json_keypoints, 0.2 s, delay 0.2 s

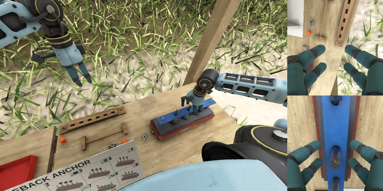R 334 -391 169, 2 0 -100, -100 -1 -2, 48, tips 18 -32 131, 19 33 131, -19 33 131, -19 -31 131. L 511 80 399, 0 0 -100, 98 21 0, 32, tips 19 24 131, 19 -24 131, -19 -24 131, -19 24 131. Base. Camera 125 -30 676, 59 -23 -77, -36 -93 0
{"right": {"points": [332.1, -391.2, 288.8, 368.6, -390.4, 169.5, 300.4, -391.0, 168.1], "thumb": [18.5, -31.8, 130.9], "index": [18.6, 32.7, 131.3], "middle": [-18.6, 32.7, 131.4], "ring": [-18.6, -31.5, 131.1]}, "left": {"points": [510.8, 79.4, 518.6, 536.2, 85.0, 398.6, 485.5, 74.1, 398.6], "thumb": [19.0, 23.9, 130.6], "index": [18.6, -24.2, 131.0], "middle": [-18.6, -23.8, 130.9], "ring": [-18.6, 24.1, 130.8]}, "base": [0.0, 0.0, 0.000]}

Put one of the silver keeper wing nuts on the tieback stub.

{"right": {"points": [349.6, -342.7, 359.9, 387.6, -342.4, 240.2, 314.0, -343.0, 239.5], "thumb": [18.5, -35.5, 130.9], "index": [18.6, 34.7, 131.3], "middle": [-18.6, 34.5, 131.4], "ring": [-18.6, -34.5, 131.1]}, "left": {"points": [510.3, 79.2, 519.0, 535.9, 84.7, 399.0, 484.9, 73.8, 399.0], "thumb": [19.0, 24.4, 130.6], "index": [18.6, -24.3, 130.9], "middle": [-18.6, -23.2, 130.9], "ring": [-18.6, 23.7, 130.9]}, "base": [-0.1, 0.0, 0.000]}
